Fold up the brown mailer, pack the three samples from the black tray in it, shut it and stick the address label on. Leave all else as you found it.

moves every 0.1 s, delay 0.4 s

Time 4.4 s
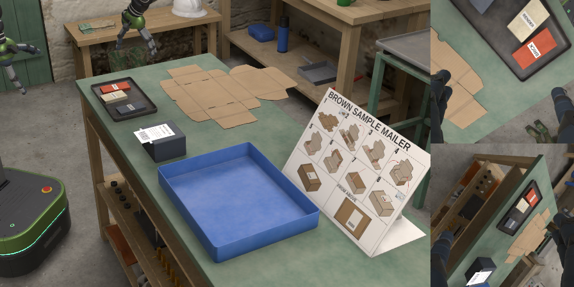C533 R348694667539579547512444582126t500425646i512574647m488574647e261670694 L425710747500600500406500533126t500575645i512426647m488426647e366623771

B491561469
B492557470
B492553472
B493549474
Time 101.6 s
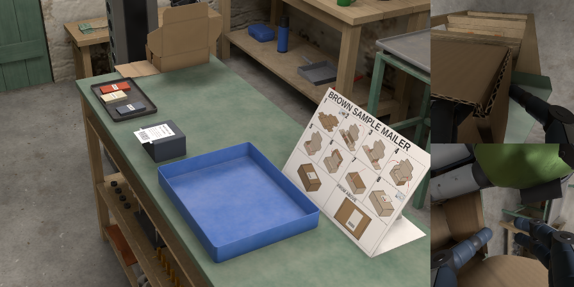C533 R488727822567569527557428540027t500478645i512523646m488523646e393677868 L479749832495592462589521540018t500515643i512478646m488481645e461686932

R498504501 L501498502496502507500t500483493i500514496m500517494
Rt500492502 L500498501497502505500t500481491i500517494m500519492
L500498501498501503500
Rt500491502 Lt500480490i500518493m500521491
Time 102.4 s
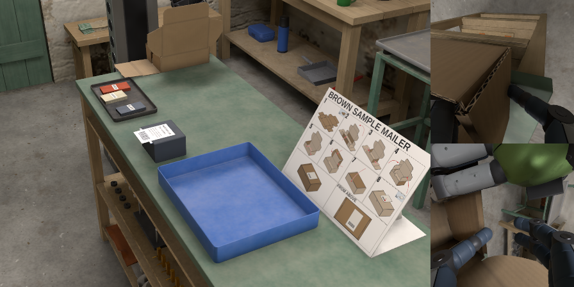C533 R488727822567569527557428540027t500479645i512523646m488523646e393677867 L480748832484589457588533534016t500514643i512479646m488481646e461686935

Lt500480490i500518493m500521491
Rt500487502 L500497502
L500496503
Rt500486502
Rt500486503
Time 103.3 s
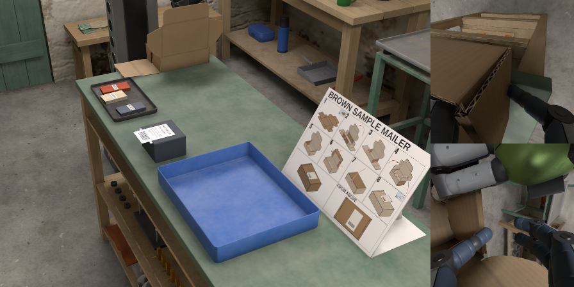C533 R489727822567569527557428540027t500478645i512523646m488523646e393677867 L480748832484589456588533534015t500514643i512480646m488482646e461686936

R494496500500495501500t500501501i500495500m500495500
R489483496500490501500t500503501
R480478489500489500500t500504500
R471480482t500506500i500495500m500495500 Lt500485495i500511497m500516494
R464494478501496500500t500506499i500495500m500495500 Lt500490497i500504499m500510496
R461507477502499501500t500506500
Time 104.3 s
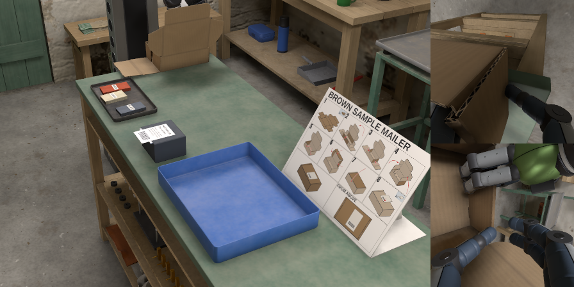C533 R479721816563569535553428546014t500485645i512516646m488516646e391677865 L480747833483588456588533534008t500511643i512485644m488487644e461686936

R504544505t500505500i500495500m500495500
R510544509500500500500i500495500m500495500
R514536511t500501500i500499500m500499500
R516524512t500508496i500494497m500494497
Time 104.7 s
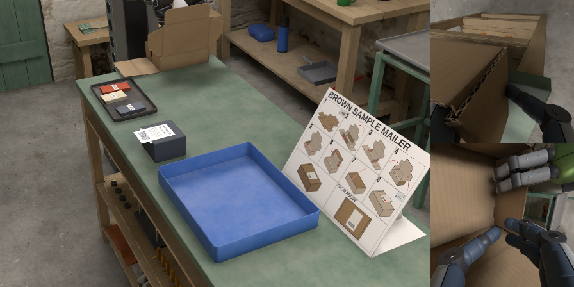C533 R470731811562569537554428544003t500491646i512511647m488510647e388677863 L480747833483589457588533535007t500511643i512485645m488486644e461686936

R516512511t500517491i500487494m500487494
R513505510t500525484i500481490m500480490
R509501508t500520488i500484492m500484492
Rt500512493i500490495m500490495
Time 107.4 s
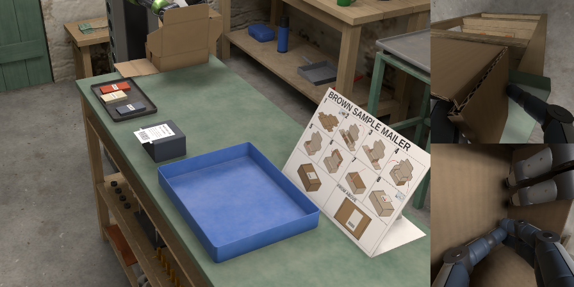C533 R478747816562569537554428544000t500497644i512505646m488505646e393676862 L480747833483588456588534534014t500514643i512483645m488483645e461686936

Li500498501
Lt500503501
Rt500501500i500499499m500499499 L499499500t500503501
Lm500499501
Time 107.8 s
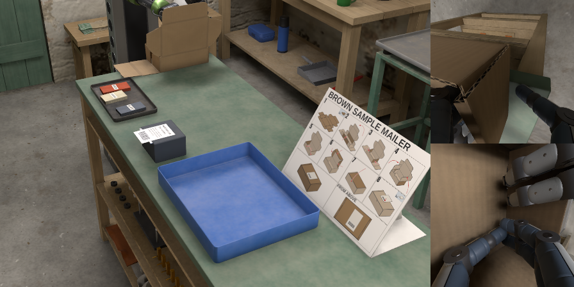C533 R478747816562569537554428544000t500497644i512505646m488505646e393676862 L480747833483588456588534534036t500527644i512474646m488473646e461686936

L500497500t500504502
L500493501
L500486501t500503501
L499474501t500500499
L499460501t500499499
L499449501t500498499
L502448499500500503500
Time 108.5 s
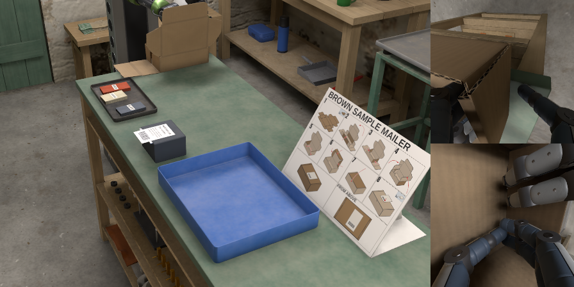C533 R478747816562569537554428544000t500497644i512505646m488505646e393676862 L480746833483588456588534534041t500530646i512472647m488472647e461686936

L509459494500500512500
L517473488500500521500
L522482485500499528500
L526487485500499530500
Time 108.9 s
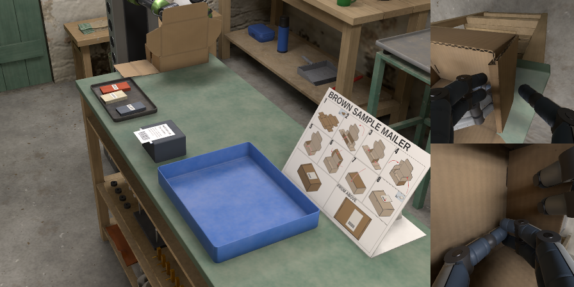C533 R478747816562569537554428544000t500497644i512505646m488505646e393676862 L480735833483588456588534534040t500530646i512472647m488472647e461686937

L529494489500499529500
L531504496500499524500
L531517506500500515500
L529529513
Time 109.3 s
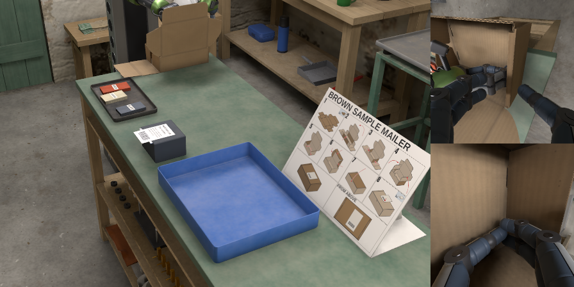C533 R478747816562569537554428544000t500497644i512505646m488505646e393676862 L484724830467584456580550535040t500529645i512472647m488472647e464685929

L523539515500500502500
L516543512
L508539507
L502531503
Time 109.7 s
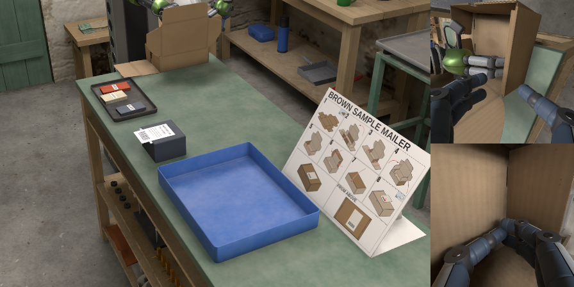C533 R478747816562569537554428544000t500497644i512505646m488505646e393676862 L493724827445571456562570535040t500529645i512472647m488472647e472683921

L499518501
hold
hold
hold
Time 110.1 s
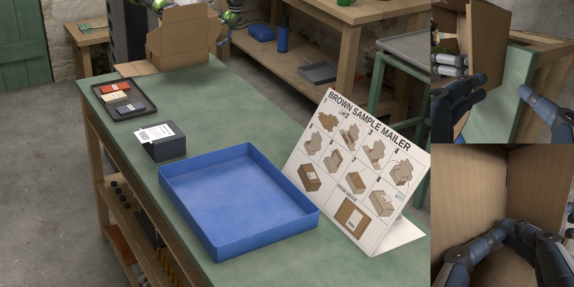C533 R478747816562569537554428544000t500497644i512505646m488505646e393676862 L500738831443569456560572535040t500529645i512472647m488472647e473683922

hold
L497501499t500495500i500505500m500506500
L495503498
L494505497i500506500m500506500
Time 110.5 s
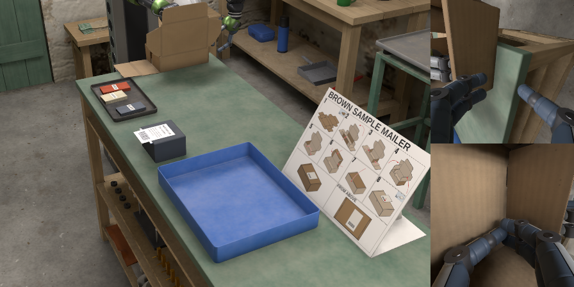C533 R478747816562569537554428544000t500497644i512505646m488505646e393676862 L500742831443570456560572535040t500529645i512472647m488472647e473683922

R499499501 L493506496t500495500i500506500m500506500
L492506495t500495500i500505500m500506500
L490507495i500506500m500506500
L489507494t500495500i500506500m500506500
L489506494t500495500i500506500m500506500
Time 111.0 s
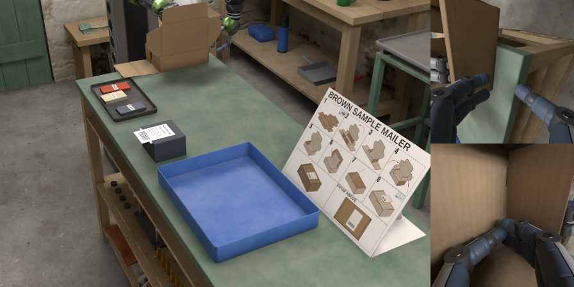C533 R478747816562569537554428544000t500497644i512505646m488505646e393676862 L499743831443570456560571535030t500525645i512477647m488477647e473683922

L488504493i500506500m500506500
L488502493t500495500i500506499m500506499
L489500493t500495500i500506499m500506499
L490499494t500495500i500505500m500506500
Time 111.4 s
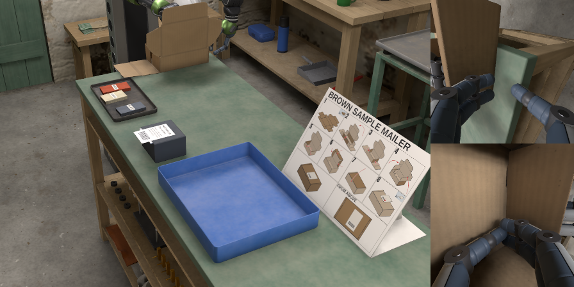C533 R478747816562569537554428544000t500497644i512505646m488505646e393676862 L496746829443570456560571535019t500520645i512483647m488484647e473683921

R502499502 L491499495t500495500i500504500m500505500
R505499504 L492499496t500495500i500504500m500504500
R507499506 L492499496t500495500i500504500
R508499507 L492499496t500497500i500501500m500501500
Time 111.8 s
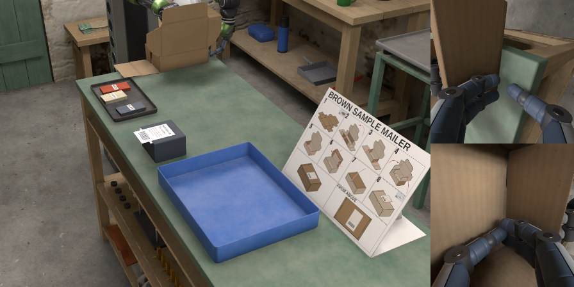C533 R478747816562569537554428544000t500497644i512505646m488505646e393676863 L493747826443570456560571535007t500514645i512490646m488490647e472683920

R508499507 L493499496t500494497i500504498m500506498
R509500508t500500499 L493500496t500485492i500510495m500512494
R511500509m500502501 L492500496t500482490i500510495m500513493
R512501510 L492501496t500489495i500504499m500506497
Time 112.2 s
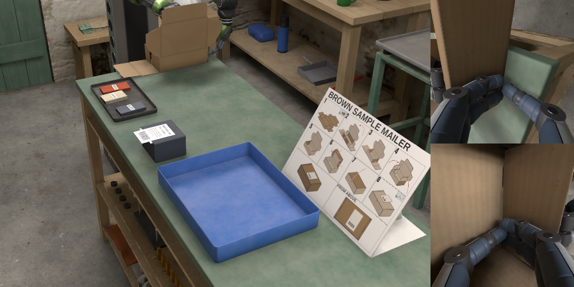C533 R479747817562569537554428544000t500497644i512505646m488505646e393675863 L490747824444570456560571535000t500508645i512495646m488495647e472683919

R513501511i500502501 L492502496t500497499i500497502m500499501
R514502511 L491502495t500499500i500493503m500496502
R514503511t500503499m500507502 Lt500498499
R512503510t500503499i500505502
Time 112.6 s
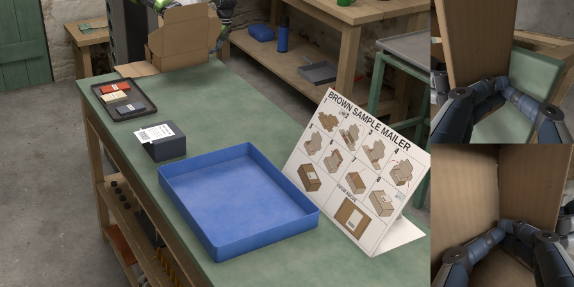C533 R481747818563569536554428543000t500495645i512502645m488501644e394675863 L489747824443569456560572535000t500506644i512502643m488501644e472683919

Rt500503499 Lt500496498i500491503m500494502
Lt500496498
Rt500503499i500506502m500509503 Lm500493502
Li500490503
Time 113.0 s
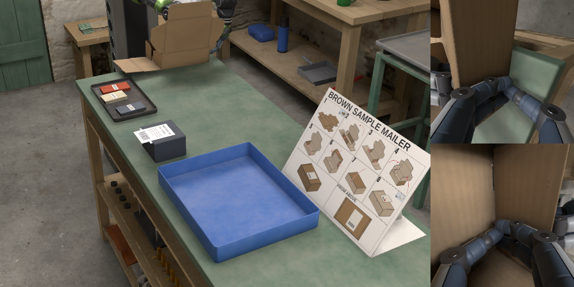C533 R482746819563568537554427543000t500493645i512499644m488498644e394675863 L489746824443569455560572535000t500510646i512505643m488503644e472683919

Rt500503499m500510503 Lt500496499
Rt500502499i500507502 Li500489504
Lt500497499i500489504
Lm500492503
R508504507 L491503495
R505504505t500502499m500511504 L493503497
R501504503 L496503499t500497499i500488504
R498503501m500511503 L499503501
R495502499 L503502503t500498499m500493502
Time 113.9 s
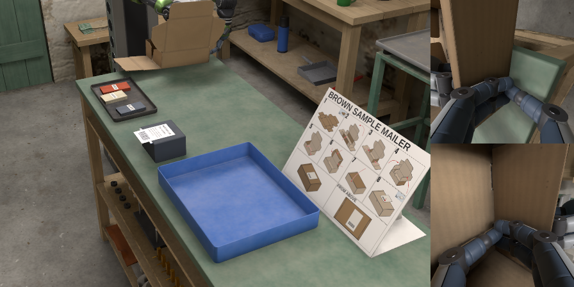C533 R482746819563568537553427543000t500492645i512498643m488497642e395675863 L489746824443569455560572535000t500511645i512506642m488504643e472683919

R493502497i500505502 L506501505
R489498494 L509498508
R484493491 L513493511
R479482488t500509495i500493497m500494497 L514482512t500490495i500506497m500507497
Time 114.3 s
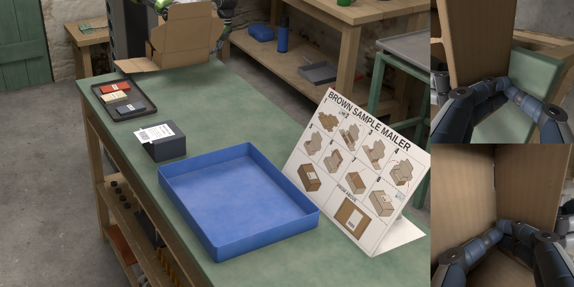C533 R482747819563568537553427543000t500493644i512501644m488500643e394675863 L490747824443569455560572535000t500509645i512502642m488501644e472683919

R476468486t500519489i500485493m500485493 L512468509t500481490i500515493m500515493
R475455485t500496502i500500501m500502502 L505453504t500477486i500519490m500519490
R477445486t500494504m500503503 L497442499t500485492i500512494m500513493
R482452490i500502502 L493448497t500493497i500506498m500507497
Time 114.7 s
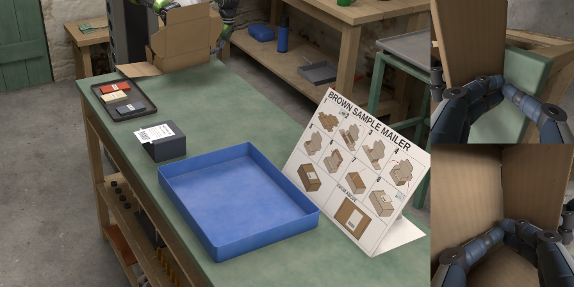C533 R479747817562569537554428544000t500494644i512506645m488508645e393676863 L492747826443569456560572535000t500508644i512494645m488496645e472683920

R489469495t500495501i500501500m500502500 L493466498t500499500i500501500m500501499
Rt500508495i500492497m500493497 Lt500505502i500496502m500497501
Rt500519488i500484492m500485492 Lt500505502m500497501
Rt500524485i500481490m500481490
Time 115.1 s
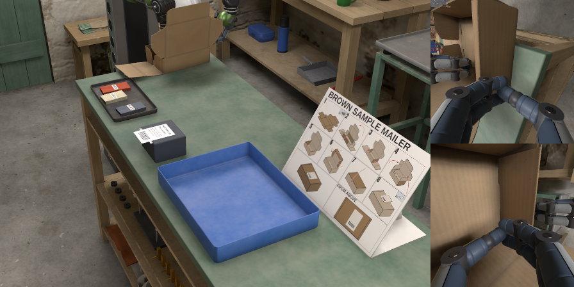C533 R471734811562569536554428544000t500495644i512504646m488506646e388678863 L495733828444570455560571535000t500502641i512499643m488500644e472683921

Rt500517490i500485492m500486493
R500498501t500512493i500489494m500491495 L498499501500500499500
R504495504t500502497i500498497m500498498 L489498503500499492500t500505501i500495501m500495501
R508490508499501499500t500487502i500513501m500512502 L478496505501497483500t500513501i500486501m500485501
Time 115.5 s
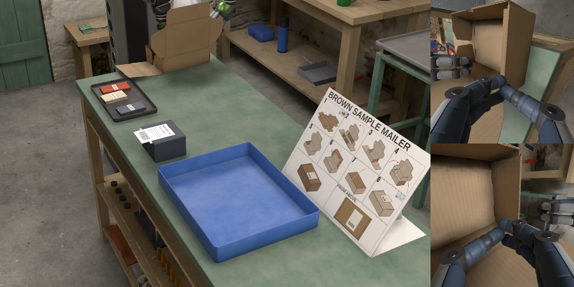C533 R469726810562569537554428544000t500496642i512502645m488504645e387678863 L494725827444570456560571536000t500506643i512496645m488497645e472683921

R511487511t500476504i500518502m500520503 L470495508502497476500t500518501i500480501m500479501
R512486512498501499500t500476505i500520503m500521503 L466494509502496474500t500515501
R513486512498501499500t500484503i500516502 L466494509502496473500
R513486511t500494501i500509501m500507501 L467495508502496474500
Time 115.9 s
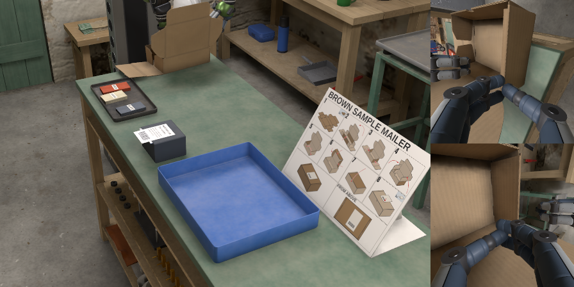C533 R469726810562569537554428544000t500498641i512501644m488503644e387678863 L493725827445571456562570536000t500509644i512494646m488495646e472683921

R511488509499501499500m500502500 L472495506501497478500
R509490507t500501500i500501500 L478497505501498483500
L487500504501499490500t500499500i500501500
R502497503m500499500 L493504503
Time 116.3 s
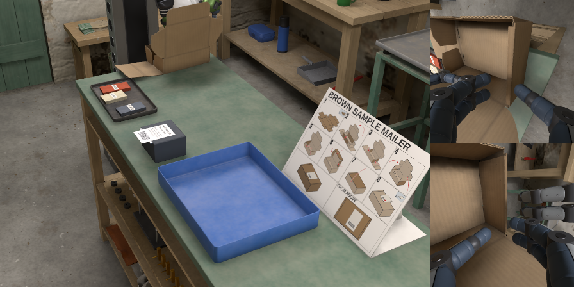C533 R473722814563569535554429545028t500475645i512520647m488522647e388678865 L483724830469584456577549540032t500526646i512476647m488476647e464685929

L498506502
L499509501
Rt500501501i500499500 L500519501
L499531501
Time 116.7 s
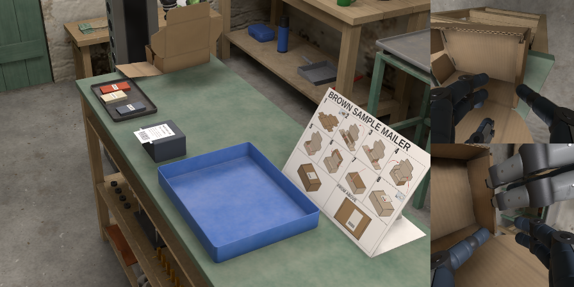C533 R477718816564569534554429545032t500475645i512524647m488524647e389678866 L476723831490590457585530543035t500527646i512474647m488474647e461686932

Rt500501500 L499542501
L499547501
L500544501
L500536501
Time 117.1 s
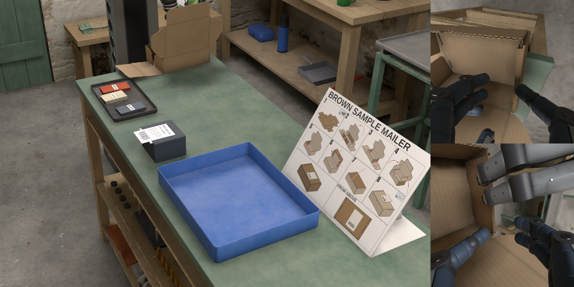C533 R477718816564569534554428545031t500475645i512524647m488523647e389678866 L476726831491590457585529544034t500526646i512475647m488474647e460686932

L500522501
hold
hold
L499500501
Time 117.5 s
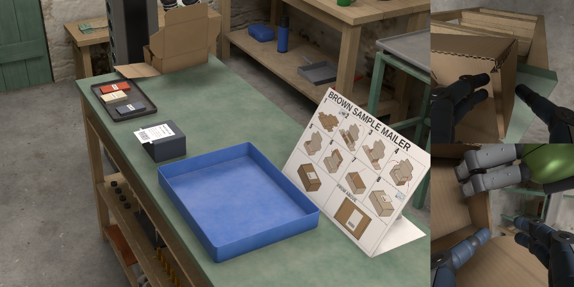C533 R477718816564569534554428545030t500476645i512523647m488523647e389678866 L475741831491590458585529544034t500526646i512475647m488474647e460686934

hold
hold
R510502508 L501501501t500495500i500505500m500506500
R520505514 L502502502
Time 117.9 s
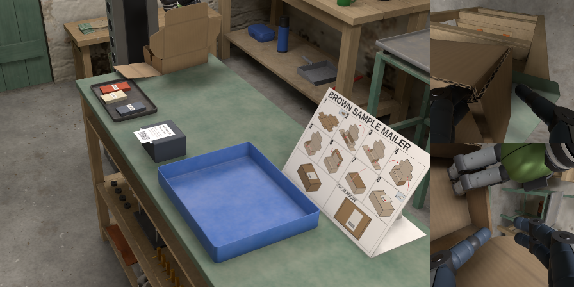C533 R477718816564569534554428545030t500476645i512523647m488523647e389678866 L476746831491590457585529544034t500526646i512475647m488474647e460686934

R527510519 L503503502t500495500i500505500
R527513519 L503502503t500495500i500506500m500506500
R520516514 L504501503t500495500i500505500m500506500
R511517509 L503501503t500495500i500505500m500506500
R504516504 L503500502t500495500i500506500m500506500
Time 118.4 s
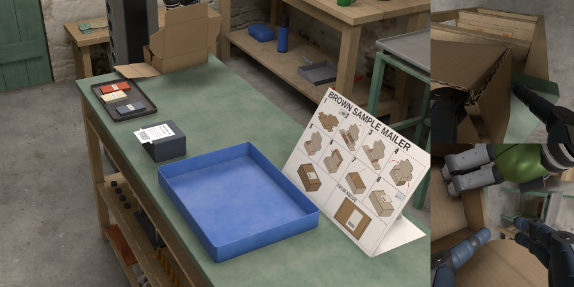C533 R480719819564569534554428545030t500476645i512523647m488523647e390678866 L476747832491590457585529544026t500522646i512479647m488479647e460686934

R501513502 L502500502t500495500i500506500m500506500
R499508501 L502500502t500495500i500506500m500506500
L502500502t500495500i500503500m500506500
R499502501t500498501 Lt500495498i500505498m500505498
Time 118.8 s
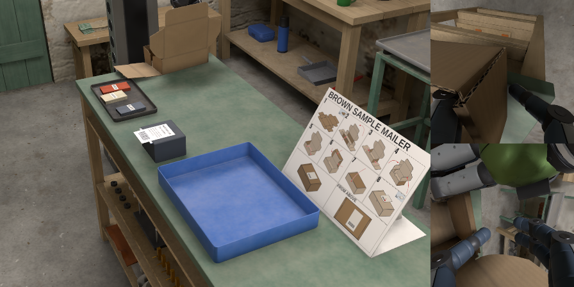C533 R487725823564569534554429545030t500476645i512523647m488523647e394677867 L477748832491590457585530544015t500517646i512484647m488485647e461686934

Rt500497501 Lt500486493i500513494m500513494
Lt500477487i500521490m500520489
Rt500495502 L500500501t500476485i500521489m500522488
Rt500494502 Lt500476486i500522490m500522489
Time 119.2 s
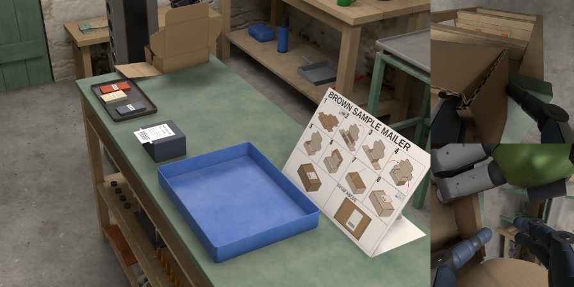C533 R487727823564569534554428545027t500478645i512523647m488523647e394677867 L478748833491590457585530544007t500512646i512488648m488488648e461686935

hold
Rt500493502 Li500521490m500522489
Rt500493502
R498505500500501500500t500492502 Lt500482491i500517492m500518492
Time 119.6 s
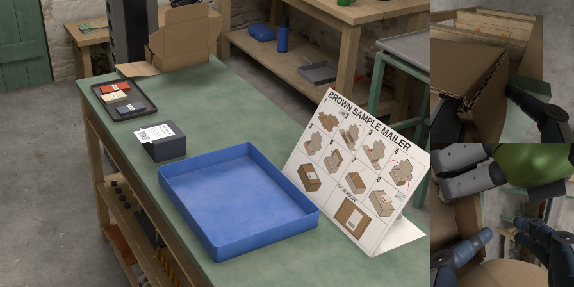C533 R487727823564569534554428545027t500479645i512523647m488523647e394677867 L478748833491590458585529544003t500510644i512490646m488489647e461686935

R496511500t500492502 Lt500487494i500512494m500513494
R495516499t500491502 Lt500490496i500510496m500511495
R495518500500501500500t500488502 Lt500493497i500508497m500509496
R496518501t500484504 Lt500494498i500507498m500508497
R497516502t500479505 Lt500495499i500506498m500507498
R498514502t500475506 Lt500496499i500505498m500506498
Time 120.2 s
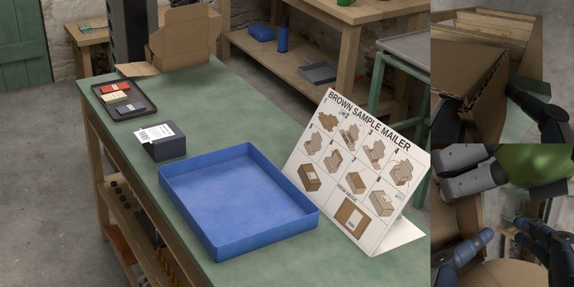C533 R487728823564569533554429544024t500482644i512523647m488523647e394677867 L478748833491590457585529544004t500511644i512490647m488489647e461686935

Rt500470507 Li500504498
Rt500467508 Lm500505497
Rt500463508 Lt500496499m500505498
Rt500460508 Lt500497499
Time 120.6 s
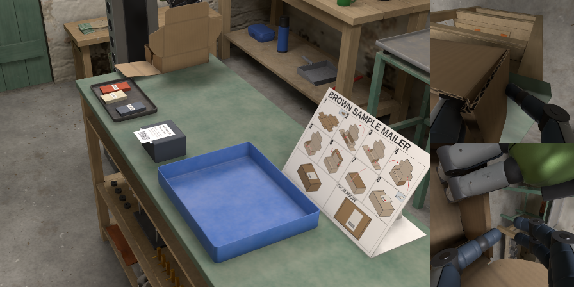C533 R486730822565569532554429544015t500490641i512523647m488523647e393677867 L478748833491590457585529544005t500512645i512489647m488489647e461686934

Rt500457507
Rt500455506 L500500500500500500500
Rt500454505 Li500504498
hold
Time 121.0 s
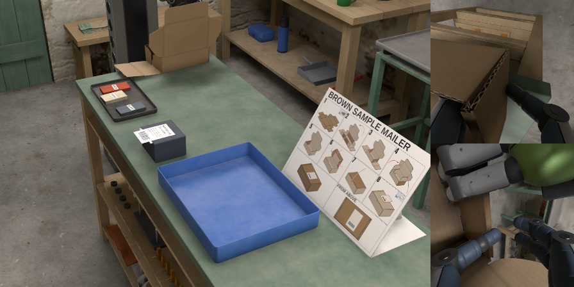C533 R486730822565569532554429544016t500490641i512523647m488523647e393677867 L478748833491590457585529544006t500512645i512489647m488489647e461686934

hold
R498516502 L501499500500500500500i500504499
hold
hold
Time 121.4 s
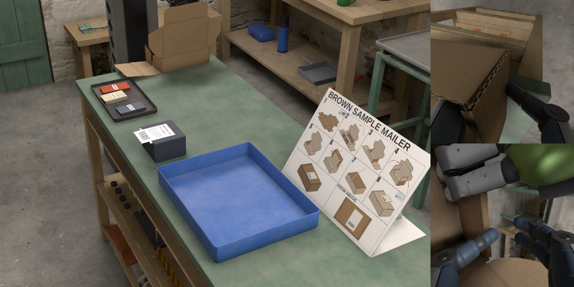C533 R486729822565569532554428544020t500486642i512523647m488523647e393677867 L478748833491590457585529544006t500512645i512489647m488489647e461686934

R499507502 Lt500498499
R499497503
R499487503
R496480500
R484478493
R474478487t500478500
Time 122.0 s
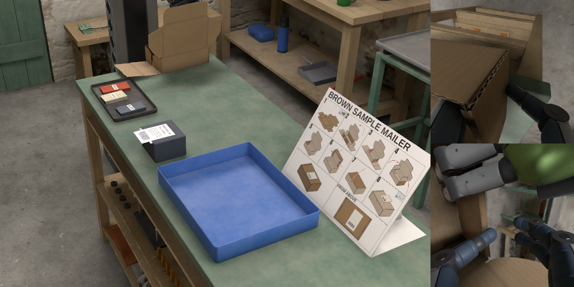C533 R487728823565569532554429544023t500483643i512523647m488523647e393677867 L478748833491590457585529544006t500512645i512489647m488488648e461686934

R477482488t500514500
Rt500528499
Rt500528498
Rt500517498 L499500501
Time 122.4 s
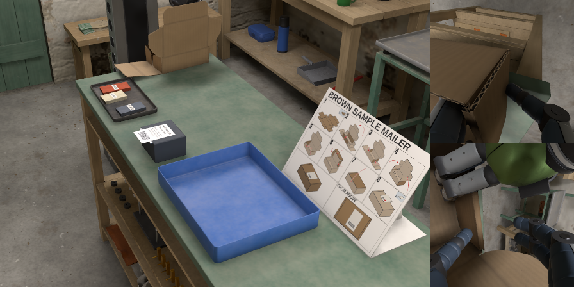C533 R485722822564569532555429544059t500447647i512523647m488523647e393677867 L479748833491590457585529544006t500512645i512489647m488489647e461686935

R500499500
hold
hold
R477497493500504500500 Lt500495499i500504498m500506497
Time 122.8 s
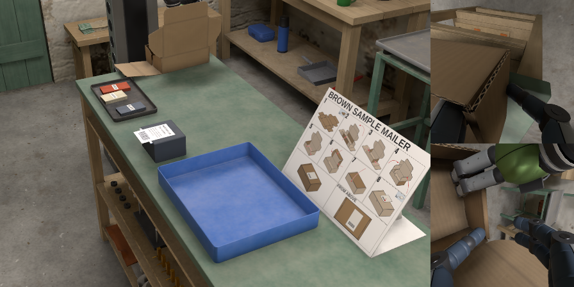C533 R480719819565569533554428544034t500471646i512523647m488523647e390678867 L478748833491590457585529544006t500513645i512489647m488489647e461686935

R455495485500507500500 Lt500490496i500509496m500510495
R437494479500510500500 L501498500500502500500t500483493i500514494m500515493
R431494478500511500500 L502496498500504500500t500482491i500515493m500517492
R430495478500511500500 L503495497500506500500
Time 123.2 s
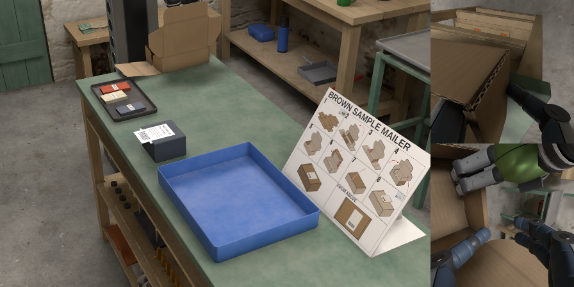C533 R480719819565569532554429544030t500476646i512523647m488523647e390678867 L478748833491590457585529544006t500513645i512489647m488489647e461686935

R430497479500512500500 L504497496499507500500t500483492
R430501481501512500500 L504498496499506500500
R430505484502513501500 L504500497499505500500
R430509487503514501500 L502501499
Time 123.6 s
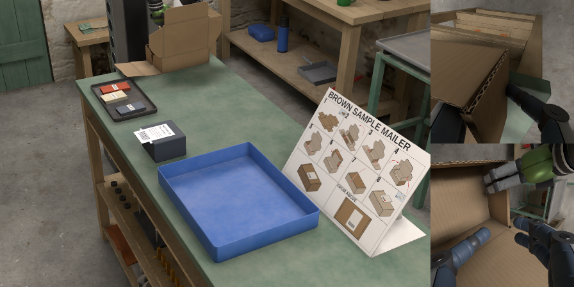C533 R460717812568569525559428538030t500476646i512523647m488523647e381681870 L479747832490590458586529542004t500511645i512490647m488490647e461686935

R433510489503514501500 L501503500
R452507493
R474504497 L500501501
R492501500500502501500 L500500501
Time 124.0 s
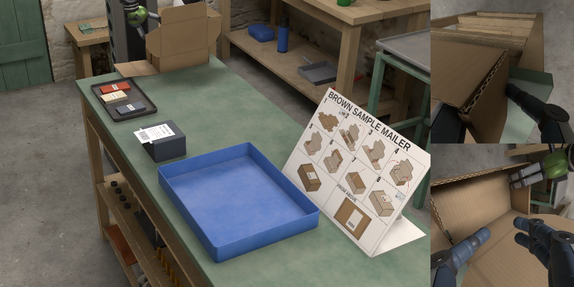C533 R437717804571569516564428528030t500476646i512523647m488523647e371684875 L480747831487590458589529535004t500511644i512490647m488490647e461686934

hold
hold
hold
Lt500492497i500508497m500509497
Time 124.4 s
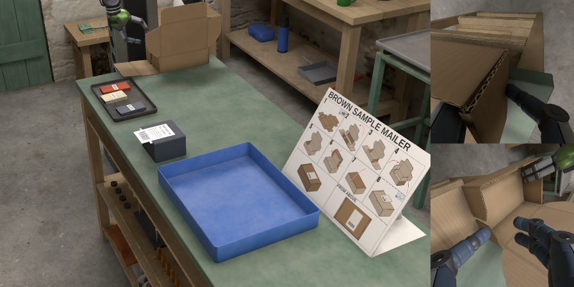C533 R422720802572569510566428519030t500476646i512523647m488523647e366685879 L480748831487590458589529535004t500511644i512490647m488490647e461686934

Lt500501500i500501500m500501500
Lt500501500i500498500m500499500
L500499501t500502500i500497500m500497500
Lt500503499i500496499m500496499
Lt500508500i500491499m500491499
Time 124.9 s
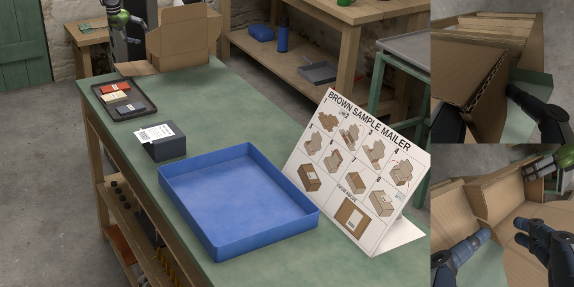C533 R422720801571569510567428519030t500476646i512523647m488523647e366685880 L480748831487590458589529535004t500511645i512489647m488489647e461686934

Lt500512500i500490499m500489499
Lt500509501i500492500m500492500
hold
hold
